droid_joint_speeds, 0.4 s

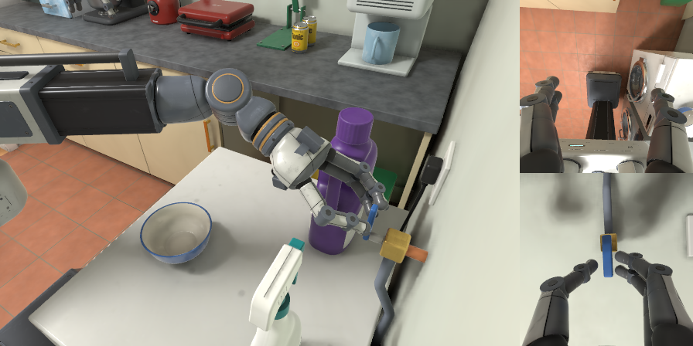R joints 60 91 125 -51 -43 -31, 299 -864 249, -10 -90 -42, 99 -11 0, 24, tips 0 -21 145, 12 20 147, -12 20 147. L joints -19 113 191 0 -113 109, 581 -15 343, 0 0 -100, 0 -100 0, 126, tips 0 75 145, 12 -74 147, -12 -74 147. Torso joints 687. Camera -17 -896 574, 64 40 -65, 50 -86 -3

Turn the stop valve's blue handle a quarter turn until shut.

[0.00, 0.00, 0.000, 0.00, 0.00, 0.00, 0.92, 0.000, 0.015, 0.000, 0.000, -0.014, 0.000, 0.000, -0.014, 0.000, 0.00, 0.00, 0.000, 0.00, 0.00, 0.00, 0.00, 0.000, 0.000, 0.000, 0.000, 0.000, 0.000, 0.000, 0.000, 0.000, 0.000]
